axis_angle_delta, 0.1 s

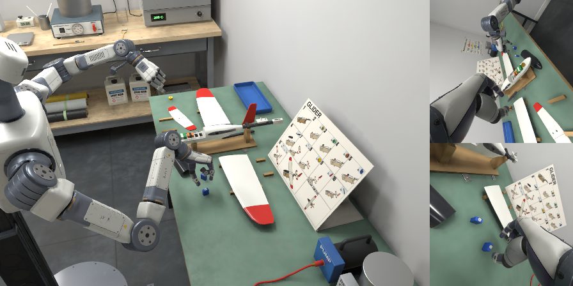R 591 -129 67, 5 -37 -93, 99 11 1, 24, tips 15 20 125, 15 73 125, 6 44 74, -10 40 66, -22 39 59. L 579 300 238, 58 -4 -81, -4 100 -7, 13, tips 15 -28 124, 15 -67 125, 6 -44 74, -10 -40 66, -21 -39 60. Base. Camera 228 -1019 1000, 33 71 -62, 91 -42 -1

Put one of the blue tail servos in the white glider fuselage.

right position: -0.1 -0.4 -0.6; rotation: -0.02 0.16 -0.99 1.9; gripper: 2.4; thumb: 0.0 0.0 0.0; index: 0.0 0.0 0.0; middle: 0.0 -0.1 -0.1; ring: 0.0 0.0 0.0; little: 0.0 0.0 0.0
left position: 0.0 0.0 0.0; gripper: 1.3; thumb: 0.0 0.0 0.0; index: 0.0 0.0 0.0; middle: 0.0 0.0 0.0; ring: 0.0 0.0 0.0; little: 0.0 0.0 0.0
base: 0.0 0.0 0.0
